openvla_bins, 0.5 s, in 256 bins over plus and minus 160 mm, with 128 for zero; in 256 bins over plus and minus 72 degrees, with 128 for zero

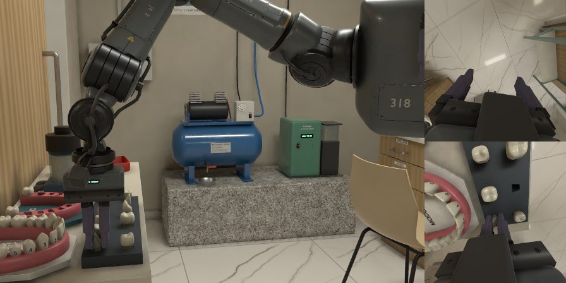R -196 166 754, 0 99 17, 98 -3 19, 14. L 345 -90 599, 0 99 17, -91 -7 40, 94. Base. Camera 333, 0 -99 -17

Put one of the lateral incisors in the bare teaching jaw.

128 112 125 128 128 128 18 128 128 128 128 128 128 255 128 128 128
